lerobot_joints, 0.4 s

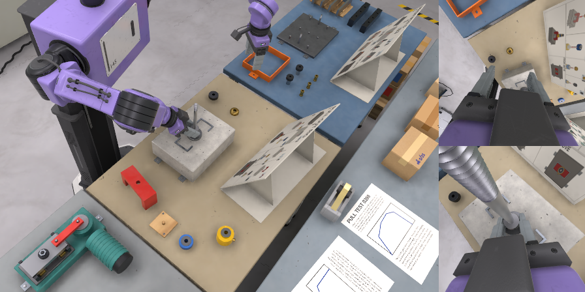R joints 106 10 36 128 -157 -59 138, 377 11 93, 51 45 -73, 67 -75 0, 32. L joints 132 53 47 108 84 91 -124, 485 260 282, 0 0 -100, 64 -77 0, 70. Torso joints 833. Base. Camera 716 -770 1237, -16 54 -82, 91 40 8
{"right_j1.pos": 105.9, "right_j2.pos": 10.3, "right_j3.pos": 36.5, "right_j4.pos": 128.2, "right_j5.pos": -156.7, "right_j6.pos": -58.6, "right_j7.pos": 138.3, "right_grip.pos": 34, "left_j1.pos": 131.6, "left_j2.pos": 52.9, "left_j3.pos": 47.0, "left_j4.pos": 108.0, "left_j5.pos": 83.8, "left_j6.pos": 90.8, "left_j7.pos": -123.6, "left_grip.pos": 75, "t1.pos": 833.2, "forward.pos": 0.0, "left.pos": 0.0, "turn_left.pos": 0.0}

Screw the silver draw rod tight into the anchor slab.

{"right_j1.pos": 97.2, "right_j2.pos": 4.4, "right_j3.pos": 45.8, "right_j4.pos": 124.5, "right_j5.pos": -128.5, "right_j6.pos": -87.1, "right_j7.pos": 155.6, "right_grip.pos": 0, "left_j1.pos": 131.4, "left_j2.pos": 53.0, "left_j3.pos": 47.0, "left_j4.pos": 108.1, "left_j5.pos": 83.7, "left_j6.pos": 90.5, "left_j7.pos": -123.3, "left_grip.pos": 75, "t1.pos": 835.7, "forward.pos": 0.0, "left.pos": 0.0, "turn_left.pos": 0.0}
